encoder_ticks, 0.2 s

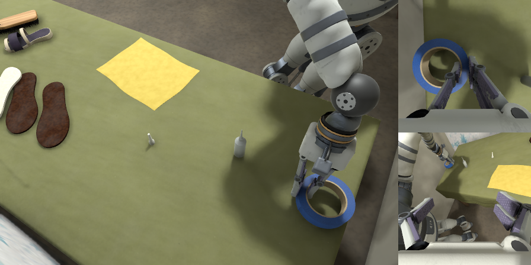R joints 137 68 96 126 136 55 3, 332 -80 300, 8 82 -57, 84 -36 -41, 120. L joints 142 6 -65 111 -86 48 -71, 328 559 50, 23 24 -94, 74 -67 0, 16. Torso joints 363. Camera 563 736 618, -7 -55 -83, -97 23 -7
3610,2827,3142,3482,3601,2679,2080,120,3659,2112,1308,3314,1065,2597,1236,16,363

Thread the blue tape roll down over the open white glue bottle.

3610,2828,3142,3483,3600,2679,2080,120,3713,2049,1261,3326,970,2640,1288,0,363
